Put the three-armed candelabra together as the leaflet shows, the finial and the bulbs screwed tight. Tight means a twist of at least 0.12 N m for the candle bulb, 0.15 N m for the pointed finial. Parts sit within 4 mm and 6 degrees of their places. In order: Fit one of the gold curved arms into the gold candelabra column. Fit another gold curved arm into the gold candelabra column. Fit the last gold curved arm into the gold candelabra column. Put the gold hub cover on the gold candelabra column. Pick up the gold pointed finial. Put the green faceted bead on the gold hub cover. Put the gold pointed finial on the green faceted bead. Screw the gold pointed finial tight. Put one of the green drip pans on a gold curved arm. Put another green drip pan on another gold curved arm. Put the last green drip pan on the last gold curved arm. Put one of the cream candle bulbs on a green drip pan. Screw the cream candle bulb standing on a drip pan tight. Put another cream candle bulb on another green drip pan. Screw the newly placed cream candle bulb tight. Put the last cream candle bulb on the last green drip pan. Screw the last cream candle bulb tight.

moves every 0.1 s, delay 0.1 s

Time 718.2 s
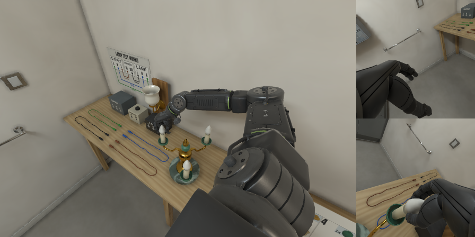C541 R483630380502600499404502527022t512521604i520557605m505556605r492534552l483533547e566563341 L388621221516596522581500441065t513499604i520422606m505422605r492466555l482467550e417547132 E447541

R499498497501558503500r500500498l500500498
R499497498502562503500
R499497499502566502500t504513497r499500498l500500498
R499497499503565501500e475531506
R499497499503558501500
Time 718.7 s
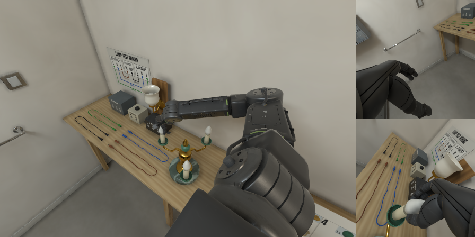C541 R483630379500600498448501585022t511521604i521556605m505556605r492534550l483533545e566564341 L388621221516596522581500441065t513499604i520422606m505422605r492466555l482467550e417547131 E447541

R499497499502540500500r500501499l500501499
hold
hold
hold
R499497499501501500500t505514497i498491498r500501499l500501500
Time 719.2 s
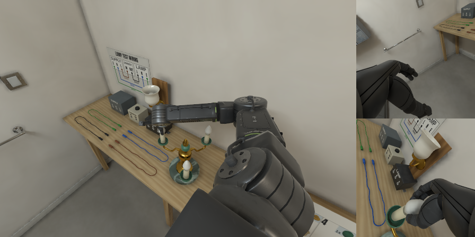C541 R483630379499600500498500600022t511520604i520556605m505555605r492535548l482534543e558572342 L388621221516596522581500441065t513499604i520422606m505422605r492466555l482467550e417547131 E447541

hold
hold
R499497499500493500500t502507499i499495499m500497499
R499497499500484500500t499500500i501500500m501500500r500499500l500499500
R499498499500466500500t500499500i500501500m500501500
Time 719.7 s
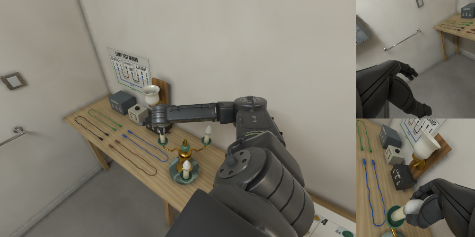C541 R483630379499600500495500600023t511520604i520556606m505556605r492536547l482535543e558572342 L388621221516596522581500441065t513499604i520422606m505422605r492466555l482467550e417547131 E447541

R500498499500449500500t500499500i500502500m500502500
R501499498500437500500t501499500i500502500m500502500
R502499498500433501500t500498500i500503500m500502500
R502498500500435502500t500495500i500507500m500507500r500500502l500500502
R502497502500438502500t501496500m500508499r500499505
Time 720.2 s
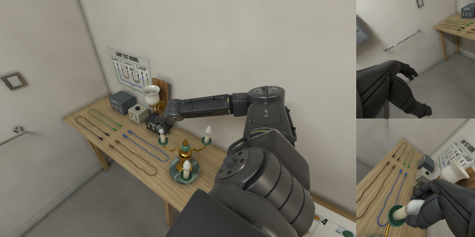C541 R483630379501600499436502577029t511517604i520559606m506559606r492535548l481534543e567563341 L388621221516596522581500441065t513499604i520422606m505422605r492466555l482467550e417547132 E447541

R501497503501440502500t501498500m500506499l501499505
R500497503501439502500m500501500
R498497501500438503500m500499500r500500502
R498497499499440503500r500500502
R498497498499448503500m500499500l500500501
